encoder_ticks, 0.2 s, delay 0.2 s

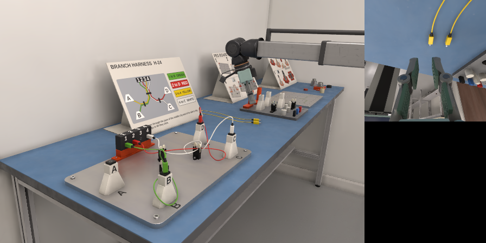R joints 2 90 203 209 -10 -109 149, 848 -65 111, -32 -14 -94, 45 -89 -2, 22. Torso joints 679. Base. Camera 391 1113 383, 54 -79 -29, -82 -57 2
2072,3076,203,209,1940,811,3748,22,679,0,0,2048

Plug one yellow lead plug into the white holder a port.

2080,3038,211,216,1917,796,3789,22,679,0,0,2048
